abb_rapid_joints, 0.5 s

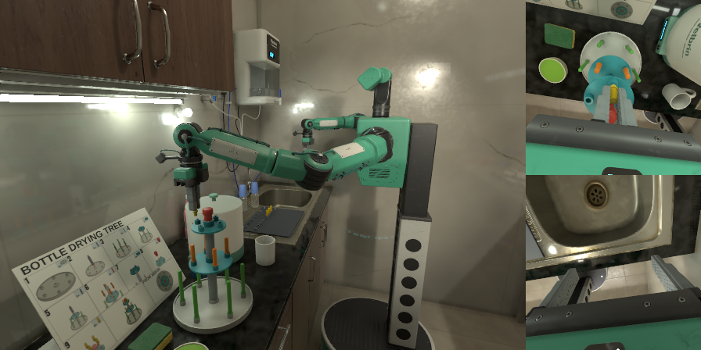R joints 125 79 -122 114 -83 89 -146, 477 -449 289, 0 0 -100, -1 -100 0, 110. L joints 77 64 -47 50 65 -109 -21, 582 746 329, 0 0 -100, 0 -100 0, 10. Torso joints 755. Base. Camera 120 1424 609, 33 -91 -23, -94 -34 -2
T_ROB_R: MoveAbsJ [124.7,78.9,-121.9,114.4,-83.2,89.2,-145.7], vmax, fine, tool0;
T_ROB_R: g_MoveTo 110.0;
T_ROB_L: MoveAbsJ [77.0,64.2,-47.3,49.8,64.8,-109.1,-20.7], vmax, fine, tool0;
T_ROB_L: g_MoveTo 10.5;
Set_torso [754.9];
Set_base [0.0,0.0,0.0];

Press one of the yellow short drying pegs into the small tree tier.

T_ROB_R: MoveAbsJ [124.7,78.8,-121.9,114.3,-83.2,89.1,-145.6], vmax, fine, tool0;
T_ROB_L: MoveAbsJ [73.3,65.6,-46.5,52.0,66.6,-107.3,-19.6], vmax, fine, tool0;
T_ROB_L: g_MoveTo 0.0;
Set_base [0.0,0.2,0.0];
